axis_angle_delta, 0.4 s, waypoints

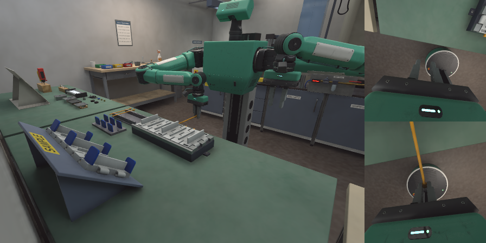R 362 -31 43, 0 -1 -100, 0 -100 1, 11. L 417 380 209, 0 -1 -100, 1 -100 1, 26. Base. Camera 1154 556 409, -69 -61 -38, -66 75 0

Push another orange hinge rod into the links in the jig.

right position: 0.1 0.6 -0.1; rotation: 0.97 -0.24 0.00 0.4; gripper: 0.0
left position: 0.0 -0.1 0.1; rotation: 0.72 -0.65 -0.25 0.1
base: 0.0 0.0 0.0
